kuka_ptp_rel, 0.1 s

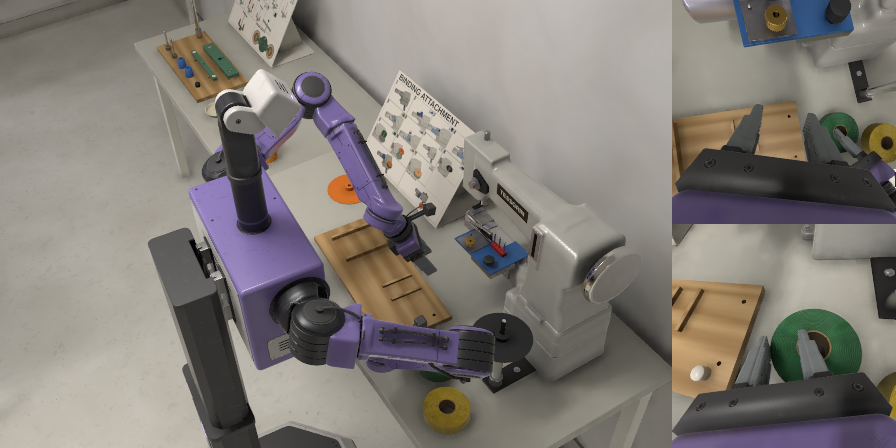R joints 79 29 38 118 -34 79 102, 402 -88 40, 72 26 -64, 34 -94 0, 37. L joints 106 29 55 121 36 62 73, 472 42 193, 48 -17 -86, -31 -95 2, 55. Torso joints 827. Base. Camera -204 -1096 1627, 26 67 -70, 91 -42 -6

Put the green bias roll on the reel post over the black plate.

R: GRIP(27.5)
L: PTP_REL {A1 0.35, A2 2.89, A3 -1.83, A4 0.94, A5 -1.58, A6 0.49, A7 0.86}
